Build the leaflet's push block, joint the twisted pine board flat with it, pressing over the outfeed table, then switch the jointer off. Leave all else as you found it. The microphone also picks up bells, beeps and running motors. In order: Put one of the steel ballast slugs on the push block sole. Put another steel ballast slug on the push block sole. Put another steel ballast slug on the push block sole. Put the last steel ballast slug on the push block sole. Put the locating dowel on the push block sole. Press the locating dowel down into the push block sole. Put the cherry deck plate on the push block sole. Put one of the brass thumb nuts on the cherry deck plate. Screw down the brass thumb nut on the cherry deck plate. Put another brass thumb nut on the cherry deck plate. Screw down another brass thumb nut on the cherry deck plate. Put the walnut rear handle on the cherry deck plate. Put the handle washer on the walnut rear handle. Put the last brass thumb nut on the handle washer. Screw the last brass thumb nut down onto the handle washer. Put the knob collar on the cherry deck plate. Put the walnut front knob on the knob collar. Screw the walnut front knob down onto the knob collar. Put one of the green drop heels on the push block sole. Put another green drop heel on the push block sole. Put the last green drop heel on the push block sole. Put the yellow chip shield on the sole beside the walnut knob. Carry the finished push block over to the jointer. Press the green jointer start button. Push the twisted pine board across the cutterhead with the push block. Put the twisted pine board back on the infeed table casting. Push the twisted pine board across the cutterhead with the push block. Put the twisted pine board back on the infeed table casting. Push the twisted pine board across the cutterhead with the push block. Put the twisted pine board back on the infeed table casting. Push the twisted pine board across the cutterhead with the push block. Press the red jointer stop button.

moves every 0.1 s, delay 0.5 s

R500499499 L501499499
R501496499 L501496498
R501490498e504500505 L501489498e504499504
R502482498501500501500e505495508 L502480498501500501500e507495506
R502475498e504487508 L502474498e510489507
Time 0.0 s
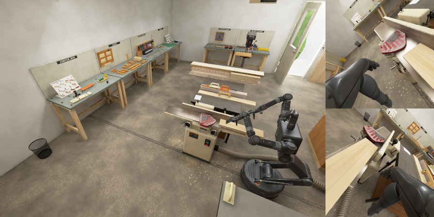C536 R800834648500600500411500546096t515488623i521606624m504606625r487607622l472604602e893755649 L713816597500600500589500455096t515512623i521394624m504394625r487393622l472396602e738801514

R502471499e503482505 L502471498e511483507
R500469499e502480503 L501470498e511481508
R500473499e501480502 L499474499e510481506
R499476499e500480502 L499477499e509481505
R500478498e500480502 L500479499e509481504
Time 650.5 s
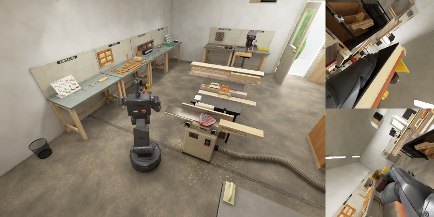C536 R408779761452484586588493547000t516548616i521553624m505535619r489542618l472554609e476822690 L427795783542412521421453461028t549394574i527357597m504347602r482355598l460378585e343797704

B498497501
B499497500
hold
hold
hold
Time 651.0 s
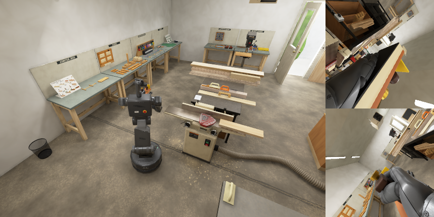C536 R411779759452484586588493547000t516548616i521553624m505535619r489542618l472554609e480822688 L430795781542411521421453461028t549394574i527357597m504347602r482355598l460378585e346797703

B499499500
B499498500
B498497500
B498497500
B498496500
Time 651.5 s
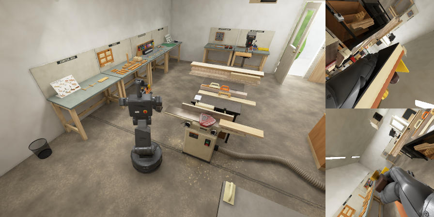C536 R413779758452484586588493547000t516548616i521553624m505535619r489542618l472554609e481822688 L432795781542412521421453461028t549394574i527357597m504347602r482355598l460378585e347797702

B498495500
B497494500
B497494500
B496493500
B496492500
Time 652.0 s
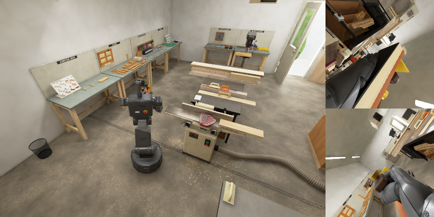C536 R413779758452484586588493547000t516548616i521553624m505535619r489542618l472554609e482822687 L433795780542412521421453461028t549394574i527357597m504347602r482355598l460378585e348797701

B496492500
Lt499500501 B496492500
B495491500
B495491500
B495491500
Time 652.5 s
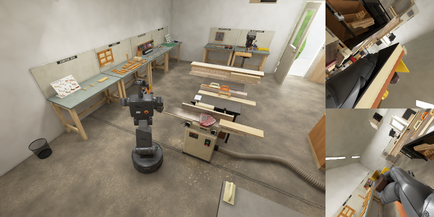C536 R417779756452484586588493547000t516548616i521553624m505535619r489542618l472554609e485822686 L436795779542412521421453461028t549394574i527357597m504347602r482355598l460378585e351797700

B495490500
B495490500
B495490500
B495491500
B495491500
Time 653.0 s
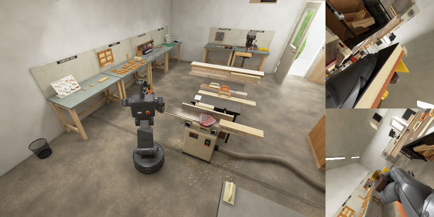C536 R421779754452484586588493547000t516548616i521553624m505535619r489542618l472554609e490822683 L440795776542412521421453461027t549394574i527357597m504347602r482355598l460378585e356797698

Lt500500501 B496491500
B496491501
B496491500
Lt501501501 B495491500
Lt500501500 B496492500
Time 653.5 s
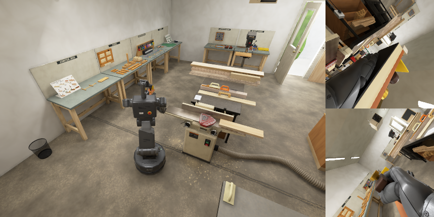C536 R427779752452484586588493547000t516548616i521553624m505535619r489542618l472554609e495822681 L446795774542412521421453461027t549394574i527357597m504347602r482355598l460378585e361797695

Lt500501500 B496493500
Lt503502501 B497494500
Lt501500501 B497494500
Lt500500501 B497494500
B497495500
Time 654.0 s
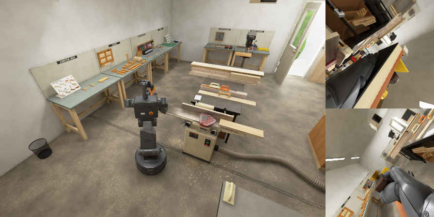C536 R432779749452484586588493547000t516548616i521553624m505535619r489542618l472554609e500822679 L451795772542412521421453461028t551394574i527357597m504347602r482355598l460378585e366797693

Lt501501501 B498496500
B499497500
hold
B499499500
Lt501501500
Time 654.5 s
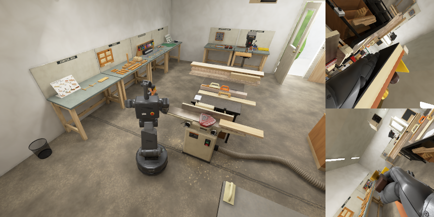C536 R435779748452484586588493548000t516548616i521553624m505535619r489542618l472554609e504822677 L454795770542412521421453461028t552395574i527357597m504347602r482355598l460378585e370797691

Lt502501500
Lt501501500 B500499500
B499498500
B498497500
B498496500
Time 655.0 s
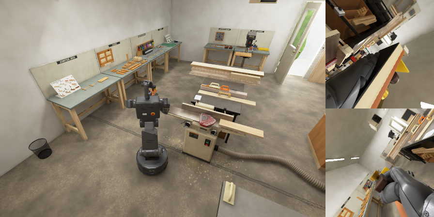C536 R437779747452484586588493548000t516548616i521553624m505535619r489542618l472554609e505822677 L456795769542412521421453461028t553395575i527357597m504347602r482355598l460378585e371797691

B498495500
B497495500
Lt500500501 B497494500
B497493500
Lt499500501 B497493500
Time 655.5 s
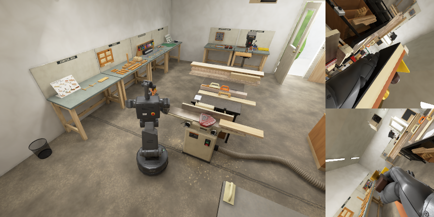C536 R437779747452483586588493548000t516548616i521553624m505535619r489542618l472554609e506822676 L456795769542412521421453461029t554396574i527357597m504347602r482355598l460378585e372797690

Lt497500500 B496493500
Lt497499500 B496492500
Lt496499500 B495491501
Lt498499500 B495491501
Lt498499500 B495491500
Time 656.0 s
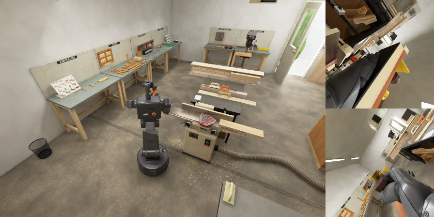C536 R440779745452483586588493548000t516548616i521553624m505535619r489542618l472554609e509822675 L459795768542412521421453461029t554396574i527357597m504347602r482355598l460378585e375797689

B495490499
Lt499500501 B495490500
Rt505528483i498472484l500497499 Lt500501501 B495490500
Lt501501501 B495491500
Lt502502501 B495491500
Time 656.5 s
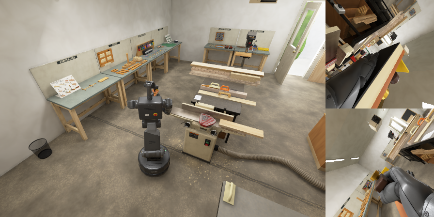C536 R445779743452483586588493548000t516548616i521553624m505535619r489542618l472554609e513822673 L464795765542412521421453460028t550394574i527357597m504347602r482355598l460378585e379797687

B495491500
Lt501501501 B496490500
B496491500
B496491500
B496492500
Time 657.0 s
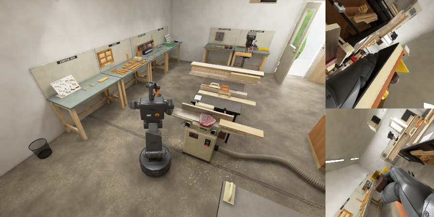C536 R450779741452484586588493548000t516548616i521553624m505535619r489542618l472553608e519822670 L469795763542412521421453461028t550394574i527357597m504347602r482355598l460378585e385797684

Lt499500500 B496492500
B496493500
B496494500
Ri498472485l502497499 Lt501500501 B497495501
B498495500
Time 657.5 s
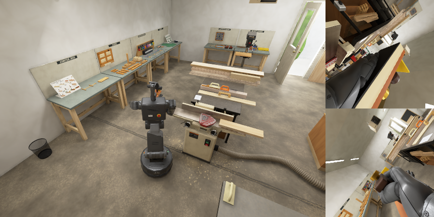C536 R455779739452483586588493548000t517548616i521553624m505535619r489542618l472553608e524822668 L474795761542412521421453461028t551395574i527357597m504347602r482355598l460378585e390797682

Lt500500501 B498495500
B498496500
Lt500501500 B498497500
hold
hold
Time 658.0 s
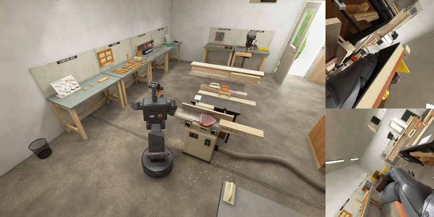C536 R459779737452483586588493548000t517548616i521553624m505535619r489542618l472553608e528822666 L478795759542412521421453460028t551395574i527357597m504347602r482355598l460378585e393797680

Rl500498500 Lt499500501
B500499500
B499498500
Lt497499500 B499497500
Lt498499500 B498497500
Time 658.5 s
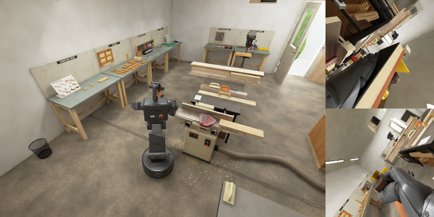C536 R461779736452483586588493548000t517548616i521553624m505535619r489542618l473552608e529822665 L480795758542412521421453461028t551395574i527357597m504347602r482355598l460378585e395797679

B498496500
Rm500500499l502497499 B497495500
Lt500501501 B497494500
Lt501501501 B497494500
B497493500
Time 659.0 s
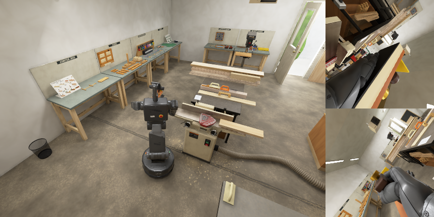C536 R461779736452483586588493548000t517548616i521553624m505535619r489542618l472553608e530822665 L480795758542412521421453461028t551395574i527357597m504347602r482355598l460378585e396797679

Lt500500501 B496493501
B496492501
Lt501501501 B496491500
Rt504528483i498471484m500500501 Lt499501501 B495491499
Lt500501501 B495491500
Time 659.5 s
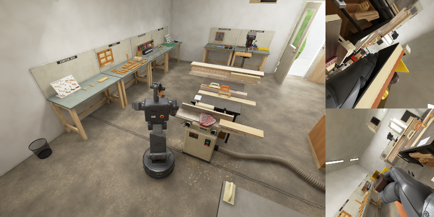C536 R464779734452484586588493548000t516549616i521553624m505535618r489542618l472553608e533822664 L483795756542412521421453460028t550394574i527357597m504347602r482355598l460378585e399797678

Lt502502501 B495491500
B495490500
B495490500
B495490500
Lt501500500 B495491500
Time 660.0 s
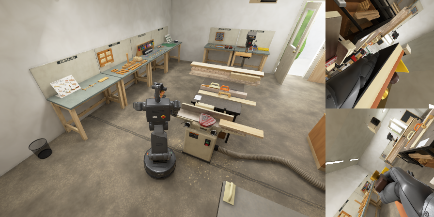C536 R468779732452484586588493548000t516548616i521553624m505535618r489542618l472553608e537822662 L487795755542412521421453460028t552395574i527357597m504347602r482355598l460378585e403797676

B495491500
Lt499500500 B496491500
Lt498500500 B496491500
B496491500
Lt500500501 B496492500
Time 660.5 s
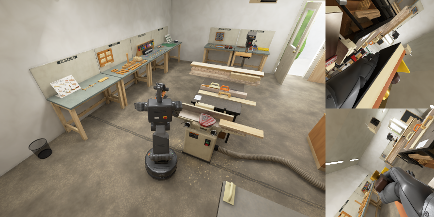C536 R474779730452483586587493548000t516548616i521553624m505535619r489542618l472553608e543822659 L493795752542412521421453461029t554396575i527357597m504347602r482355598l460378585e408797673

Lt503501501 B496492500
Lt501500501 B496493501
Lt499500500 B496494501
Lt498500500 B497495500
Lt497499500 B498495499
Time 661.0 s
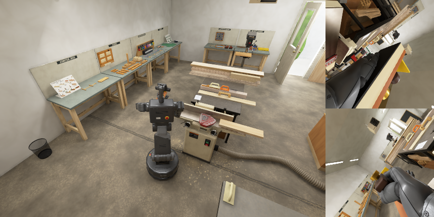C536 R479779728451483586587493548000t516548616i521553624m505535619r489542618l472553608e548822657 L498795750542412521421453460029t552396574i527357597m504347602r482355598l460378585e413797671

Lt497499500 B498496500
Lt498499500 B498497500
B499497500
hold
Lt499500501
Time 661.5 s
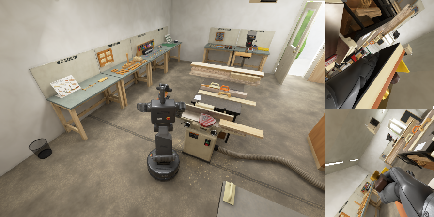C536 R482779726451483586587493548000t516548616i521553624m505535619r489542618l472553608e551822655 L501795748542412521421453460028t552395574i527357597m504347602r482355598l460378585e417797669

B499500500
B499499500
Lt500501501 B499498500
Lt501501501 B499497500
B498496500
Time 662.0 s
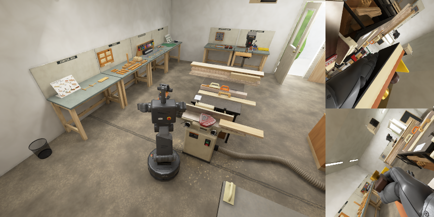C536 R484779725452483586588493548000t516548616i521553624m505535619r489542618l472553608e553822655 L503795747542412521421453460027t550394574i527357597m504347602r482355598l460378585e419797669

Lt500500501 B498495500
B497495500
Lt500501501 B497494500
B496493500
Lt501501500 B496493500
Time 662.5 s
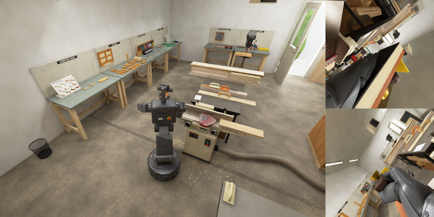C536 R485779725452484586588493548000t516548616i521553624m505535619r489542618l472553608e554822654 L504795747542412521421453460028t550394574i527357597m504347602r482355598l460378585e420797668

Lt503502501 B496493500
Lt502501501 B496492500
B496491500
B495491500
Lt499500500 B495490500
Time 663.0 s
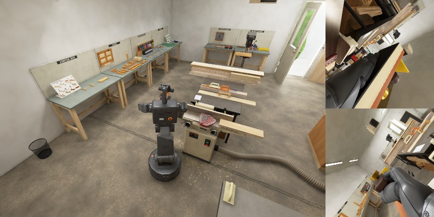C536 R488779723452484586588493548000t516548616i521553624m505535619r489542618l472553608e557822653 L507795745542412521421453460028t551395575i527357597m504347602r482355598l460378585e423797667

Lt497499500 B495490500
B495490501
Lt497499500 B495491500
B495491500
B495491500
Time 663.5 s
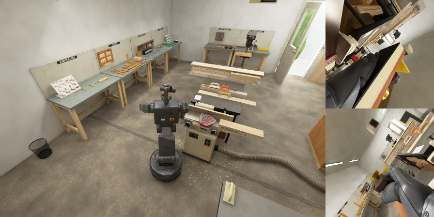C536 R492779721451483586587493548000t516548616i521553624m505535619r489542618l472553608e561822651 L511795743542412521421453460029t553396575i527357597m504347602r482355598l460378585e427797665

B496490500
B496491500
B496491500
B495492500
B496492500
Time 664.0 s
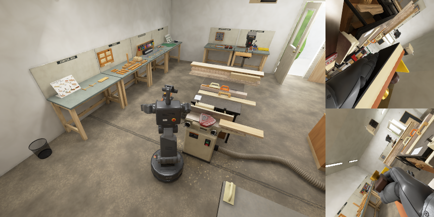C536 R498779719452483586588493548000t516548616i521553624m505535619r489542618l472553608e567822648 L517795741542412521421453460028t550394574i527357597m504347602r482355598l460378585e432797662

B496493500
B497494500
B497495500
B498495500
B498496500
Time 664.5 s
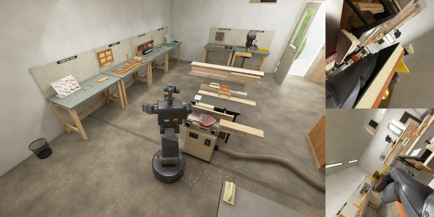C536 R503779717452483586588493548000t516548616i521553624m505535619r489542618l472553608e571822646 L522795739542412521421453460027t550394574i527357597m504347602r482355598l460378585e437797660

Lt499500501 B498496500
hold
B499498500
Lt500501501
Lt501501501
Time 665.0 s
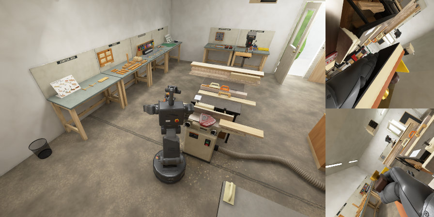C536 R506779715452483586587493548000t516548616i521553624m505535619r489542618l472553608e575822645 L525795737542412521421453460027t550394574i527357597m504347602r482355598l460378585e441797658

Rm500501501l503497499 B500499500
Lt502501501 B499497500
B498496500
Rt505528483m500500501l501498499 B497495500
Lt500501500 B496493500
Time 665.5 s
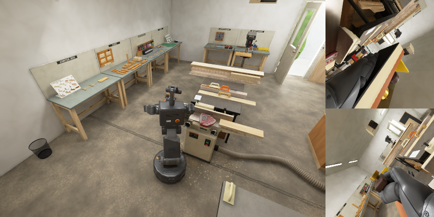C536 R507779714452484586588493548000t516548616i521553624m505535619r489542618l472553608e576822644 L526795737542412521421453460027t550394574i527357597m504347602r482355598l460378585e442797658

B496492501
Rm500499499l501499500 Lt501501500 B496491501
B495490500
Lt503501501 B494489500
Lt501500501 B494489500
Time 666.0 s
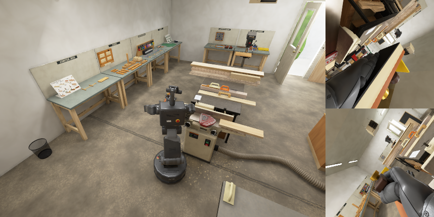C536 R509779714452483586587493548000t516549616i521553624m506535619r489542618l473553608e578822643 L528795736542412521421453460028t552395575i527357597m504347602r482355598l460378585e444797657

B494488500
Lt498500500 B493487500
Lt498500500 B493486500
Lt498499500 B493485500
Lt500500501 B492485500
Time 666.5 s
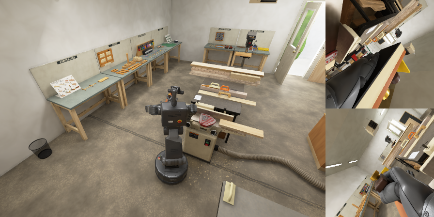C536 R514779712451483586587493548000t516549616i521553624m505535619r489542618l473554608e583822641 L533795734541412521421453460029t552396574i527357597m504347602r482355598l460378585e449797655

Lt500500501 B492485500
Lt500501500 B492485500
B492484500
B492484500
Lt499499500 B492485500
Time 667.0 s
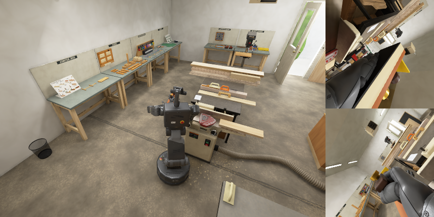C536 R521779708451483586587493548000t516549616i521553624m505535619r489542618l473554608e590822638 L540795730542412521421453460028t551395574i527357597m504347602r482355598l460378585e456797651

Lt500500501 B492485500
Lt499499500 B492485500
Lt498500500 B493485500
Rl500498499 B493486500
B493487501
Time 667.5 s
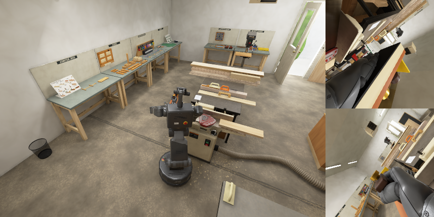C536 R530779704451483586587493548000t516549616i521553624m505535619r489542618l473554608e599822634 L549795726542412521421453460028t551395574i527357597m504347602r482355598l460378585e465797647

B493487501
Lt500500501 B494488500
B494489500
B495490500
B495490500
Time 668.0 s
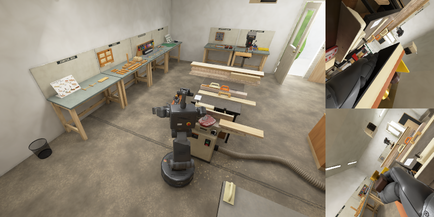C536 R537779700451483586587493548000t516549616i521553624m505535619r489542618l473554608e607822630 L556795723541411521421453460027t550394574i527357597m504347602r482355598l460378585e473797644

B496491500
Lt500501501 B496493500
B497495500
Lt501501501 B498495500
B498496500
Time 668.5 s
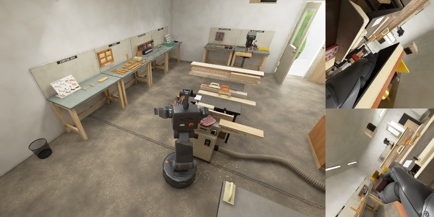C536 R544779697451483586587493548000t516549616i521553624m505535619r489542618l473553608e613822627 L563795720542412521421453460027t549394574i527357597m504347602r482355598l460378585e479797641

hold
Rt506528483i498471483l500499500 Lt499500500
hold
hold
hold
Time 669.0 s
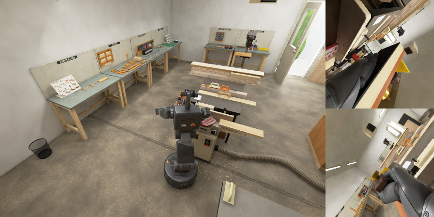C536 R548779695451483586587493548000t516549616i521553624m505535619r489542618l473553608e617822625 L567795718541412521421453460028t549394574i527357597m504347602r482355598l460378585e483797639

hold
hold
Re502496505 L501498498500500500500
Re507489515
Re510482523
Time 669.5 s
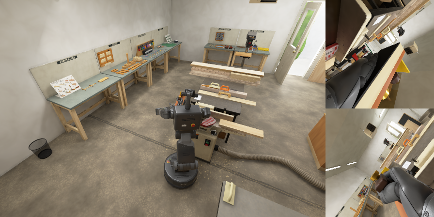C536 R548779695451484586587493548000t516549616i521553624m505535619r489542618l472553608e617822625 L567795718542412521421453460028t549394574i527357597m504347602r482355598l460378585e483797639

Re510478525
Re509478523
hold
hold
hold
hold
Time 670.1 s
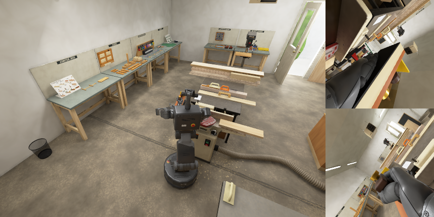C536 R548779695451483586587493548000t516549616i521553624m505535619r489542618l472553608e620818630 L567795717541411522421454460028t549394574i527357597m504347602r482355598l460378585e484798638

hold
L501502499
L500507498
L495512496
L486512493t501500500
Rt506530481i498472485m500497498l501500501 L469508486
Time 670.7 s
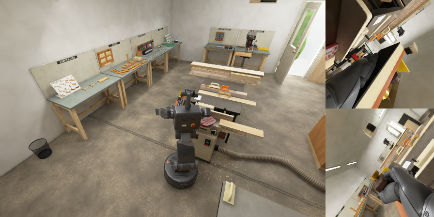C536 R548779695451483586587493548000t516549616i521553624m505535619r489542618l472553608e622813635 L567795717541411522421454460028t549394574i527357597m504347602r482355598l460378585e483797638

L455502478t504500500
L447498475t505501500
L446497474t505502500
L447497475t503501500
L450497476
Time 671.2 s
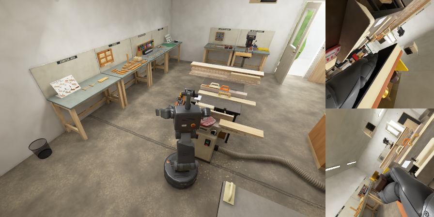C536 R548780695451483585587494549000t516549616i521553624m506535619r489542618l472553608e622813635 L564800716541411521421454460028t549394574i527357597m504347602r482355598l460378585e483799637

L450497476
L449497475
L447497475
R502495499499500498500 L447497475
R504497500499497498500e508496504 L448496476
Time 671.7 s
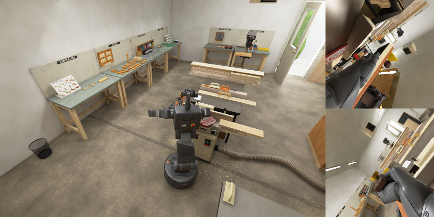C536 R548780695451483585587494549000t517549616i521553624m505535618r489542618l472555609e622813635 L537799705541412522421453460029t555396574i527357597m504347602r482355598l460378585e461795627

R507500502499494498500e517495503 L451497477
R510503505499490498500e528494502 L459497480
R513505507499487497500e536492500 L469497485
R514506508498485497500e540490499 L479495496498498498500
R513504508498485497500e539487499 L486492508494496496500
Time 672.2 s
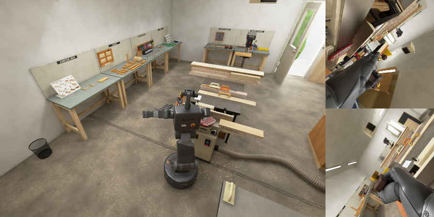C536 R548780695450483585587494550000t517549616i521553624m505535618r489542618l472555609e623813635 L510799694542412522421453460029t555396574i527357597m504347602r482355598l460378585e444788613

R513504507499485498500e537485498 L486489517490494493500
R513505508499485498500e536484497 L482487522487492491500
R513506508499485497500e533483497 L480487522485492490500
R512505508499485497500e531483497 L480487521485493490500
R513505508499485497500e527483496 L479488519485493489500
